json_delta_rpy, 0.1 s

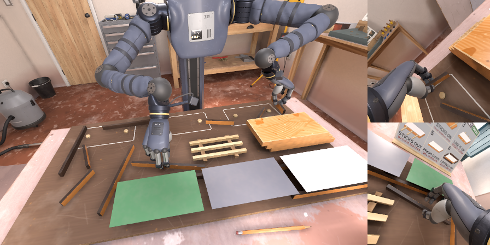R 610 -260 54, 1 0 -100, 95 -31 1, 23, tips 15 28 124, 24 65 125, 6 65 125, -10 40 66, -21 39 60. L 421 271 56, 0 -1 -100, -19 -98 1, 5, tips 15 -35 124, 23 -55 125, 6 -55 125, -10 -42 56, -22 -42 51. Base. Camera 965 -248 482, -77 12 -63, 20 98 -6

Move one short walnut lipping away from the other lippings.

{"left": {"position": {"x": 1.0, "y": 8.6, "z": -6.3}, "rotation": {"roll": -0.1, "pitch": 0.1, "yaw": 2.0}, "grip": 0.00, "middle": {"middle_x": 0.7, "middle_y": -1.3, "middle_z": 0.6}}}
